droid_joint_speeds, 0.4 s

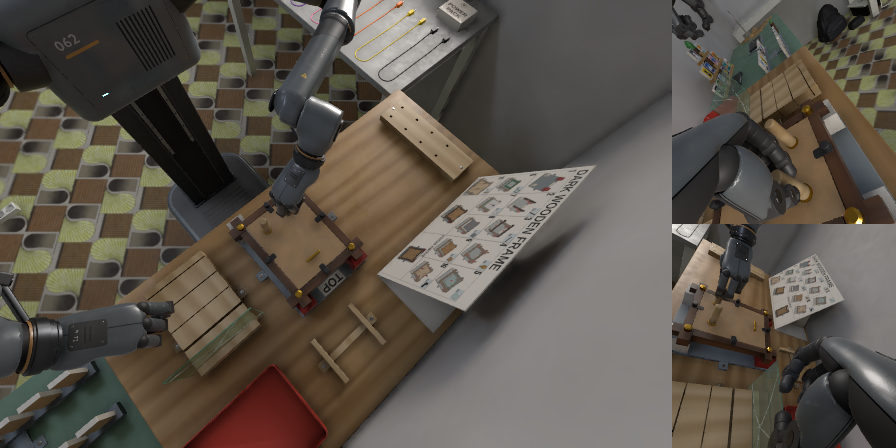R joints 67 94 -61 114 120 -54 -30, 541 -258 247, 1 1 -100, 49 87 1, 9, tips 17 28 108, 25 64 109, 6 44 75, -13 40 66. L joints 41 64 -49 125 82 -57 -19, 474 82 114, 2 1 -100, -18 98 1, 8, tips 17 -34 123, 25 -59 125, 6 -59 124, -13 -41 60. Torso joints 655. Base. Camera 751 -66 805, -22 26 -94, 68 73 4

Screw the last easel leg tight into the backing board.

[0.00, 0.01, 0.00, 0.00, 0.00, 0.00, 0.00, 0.91, 0.000, 0.000, 0.000, 0.000, 0.000, 0.000, 0.000, 0.000, 0.000, 0.000, 0.000, 0.000, 0.42, -0.50, -0.04, -0.78, 0.91, -1.06, -2.00, 1.00, 0.000, 0.000, 0.000, 0.000, 0.000, 0.000, 0.000, 0.000, 0.000, 0.000, -0.005, -0.008, 0.000, 0.000, 0.000, 0.000]
